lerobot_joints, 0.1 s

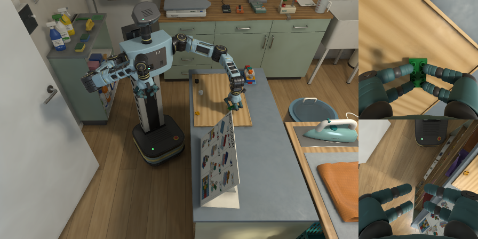R joints 109 47 -78 105 111 -111 -26, 415 -179 1145, 0 0 -100, 0 100 0, 19, tips 19 -18 109, 19 17 109, -19 17 109, -19 -17 109. L joints 73 49 -73 72 -102 90 24, 562 341 900, 1 0 -100, 100 5 1, 14, tips 19 15 109, 19 -16 109, -19 -15 109, -19 15 109. Torso joints 685. Base. Camera 1356 -494 2037, -59 32 -75, 50 86 -3
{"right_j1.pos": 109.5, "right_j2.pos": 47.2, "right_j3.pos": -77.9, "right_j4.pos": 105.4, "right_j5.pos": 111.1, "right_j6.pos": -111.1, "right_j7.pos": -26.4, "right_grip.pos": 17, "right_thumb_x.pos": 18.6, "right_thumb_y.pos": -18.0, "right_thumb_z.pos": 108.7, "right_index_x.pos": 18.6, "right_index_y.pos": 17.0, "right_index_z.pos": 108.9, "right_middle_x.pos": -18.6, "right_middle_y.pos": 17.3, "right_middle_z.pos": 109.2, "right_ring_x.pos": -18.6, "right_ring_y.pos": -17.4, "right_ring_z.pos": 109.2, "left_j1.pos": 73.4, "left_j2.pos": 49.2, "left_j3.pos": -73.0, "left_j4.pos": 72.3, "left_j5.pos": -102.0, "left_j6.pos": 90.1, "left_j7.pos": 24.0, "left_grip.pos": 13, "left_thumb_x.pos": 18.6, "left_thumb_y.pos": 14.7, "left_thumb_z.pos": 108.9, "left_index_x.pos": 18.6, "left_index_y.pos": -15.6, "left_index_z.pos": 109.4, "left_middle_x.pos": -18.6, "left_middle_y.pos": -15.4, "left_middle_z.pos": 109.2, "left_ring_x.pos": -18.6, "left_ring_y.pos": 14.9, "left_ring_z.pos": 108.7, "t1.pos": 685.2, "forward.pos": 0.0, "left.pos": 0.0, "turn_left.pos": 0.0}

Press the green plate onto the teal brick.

{"right_j1.pos": 109.5, "right_j2.pos": 47.2, "right_j3.pos": -77.9, "right_j4.pos": 105.4, "right_j5.pos": 111.0, "right_j6.pos": -111.1, "right_j7.pos": -26.4, "right_grip.pos": 17, "right_thumb_x.pos": 18.6, "right_thumb_y.pos": -18.1, "right_thumb_z.pos": 108.8, "right_index_x.pos": 18.6, "right_index_y.pos": 17.2, "right_index_z.pos": 109.0, "right_middle_x.pos": -18.6, "right_middle_y.pos": 17.4, "right_middle_z.pos": 109.1, "right_ring_x.pos": -18.6, "right_ring_y.pos": -17.5, "right_ring_z.pos": 109.1, "left_j1.pos": 70.3, "left_j2.pos": 66.9, "left_j3.pos": -70.9, "left_j4.pos": 90.5, "left_j5.pos": -97.7, "left_j6.pos": 90.8, "left_j7.pos": 22.8, "left_grip.pos": 0, "left_thumb_x.pos": 18.5, "left_thumb_y.pos": 11.2, "left_thumb_z.pos": 106.7, "left_index_x.pos": 18.6, "left_index_y.pos": -8.7, "left_index_z.pos": 104.5, "left_middle_x.pos": -18.6, "left_middle_y.pos": -9.0, "left_middle_z.pos": 104.8, "left_ring_x.pos": -18.6, "left_ring_y.pos": 7.9, "left_ring_z.pos": 104.1, "t1.pos": 685.2, "forward.pos": -0.2, "left.pos": 0.1, "turn_left.pos": 0.0}
